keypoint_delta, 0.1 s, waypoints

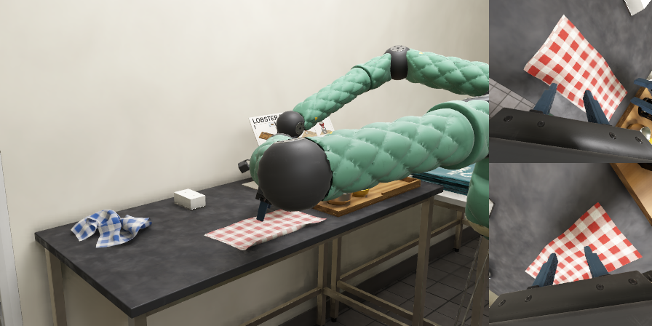R 93 492 1546, -22 98 -5, 96 22 17, 51. L 51 492 1359, -19 91 38, 34 -30 89, 51. Base. Camera 583, 0 25 97, 100 1 0

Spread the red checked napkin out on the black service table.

R474499500507503485515500498 L513498516509506496496501489 B500500500
